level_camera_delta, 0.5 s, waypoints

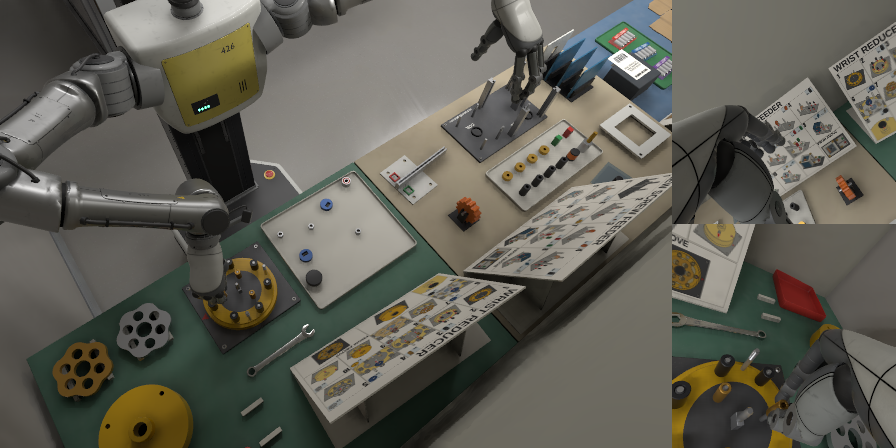R -208 945 321, 0 100 0, 3 0 -100, 1, tips 16 38 134, 17 61 136, 7 49 68, -11 46 60. L 334 620 655, 0 100 0, -60 0 80, 104, tips 9 10 133, 25 -112 135, 7 -113 135, -11 -113 131. Base. Camera 1025, 4 88 46, 100 -4 0

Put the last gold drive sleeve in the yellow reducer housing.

R500512500500500500499t501514495i502486495m500500500r500500500 L500500500 B500500500
